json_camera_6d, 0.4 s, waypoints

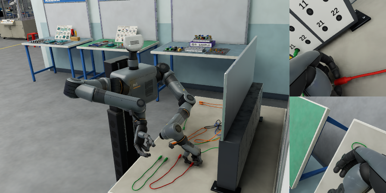R 23 250 1258, 62 48 -63, -49 85 16, 37, tips 17 20 124, 26 73 124, 6 74 125, -13 40 67. L 266 374 1457, 8 92 39, -95 -6 32, 6, tips 18 -30 107, 25 -60 109, 6 -44 75, -13 -40 66. Base. Camera 921, -6 -92 -39
{"right": {"position": [0.023, 0.250, 1.258], "rotation": [-0.612, -0.210, -0.762, -0.494, 0.854, 0.161], "gripper": 0.037, "thumb": [0.017, 0.020, 0.124], "index": [0.026, 0.073, 0.124], "middle": [0.006, 0.074, 0.125], "ring": [-0.013, 0.040, 0.067]}, "left": {"position": [0.266, 0.374, 1.457], "rotation": [-0.315, 0.391, -0.865, -0.946, -0.056, 0.319], "gripper": 0.006, "thumb": [0.018, -0.030, 0.107], "index": [0.025, -0.060, 0.109], "middle": [0.006, -0.044, 0.075], "ring": [-0.013, -0.040, 0.066]}, "base": [0.000, 0.000, 0.000]}

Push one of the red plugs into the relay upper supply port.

{"right": {"position": [0.023, 0.251, 1.258], "rotation": [-0.612, -0.210, -0.762, -0.494, 0.854, 0.162], "gripper": 0.036, "thumb": [0.017, 0.020, 0.124], "index": [0.026, 0.073, 0.124], "middle": [0.006, 0.073, 0.125], "ring": [-0.013, 0.041, 0.068]}, "left": {"position": [0.267, 0.376, 1.459], "rotation": [-0.313, 0.394, -0.864, -0.947, -0.057, 0.317], "gripper": 0.003, "thumb": [0.018, -0.032, 0.107], "index": [0.025, -0.056, 0.109], "middle": [0.006, -0.044, 0.075], "ring": [-0.013, -0.040, 0.066]}, "base": [0.000, 0.000, 0.000]}
